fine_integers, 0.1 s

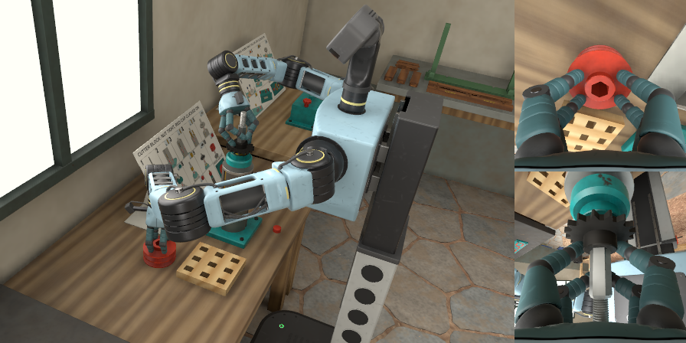R 329 -9 328, -54 41 -73, -61 -79 0, 33, tips 19 -24 130, 19 25 131, -19 5 125, -19 -5 125. L 466 205 55, 0 0 -100, 36 -93 0, 38, tips 18 27 131, 19 -27 131, -19 -27 131, -19 27 131. Base. Camera -81 1073 954, 26 -80 -53, -92 -37 11
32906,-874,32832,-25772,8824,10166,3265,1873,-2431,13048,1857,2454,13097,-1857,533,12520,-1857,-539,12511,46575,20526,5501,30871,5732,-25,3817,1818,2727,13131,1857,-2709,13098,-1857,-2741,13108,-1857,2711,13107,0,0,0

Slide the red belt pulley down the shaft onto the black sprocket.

32917,-908,32856,-25775,8827,10157,1769,1871,-577,12447,1907,-443,11799,-1857,-571,11927,-1857,592,11890,46553,20512,5453,30879,5734,-24,3607,1819,2193,13076,1857,-2199,13091,-1857,-2175,13113,-1857,2192,13100,-4,11,1
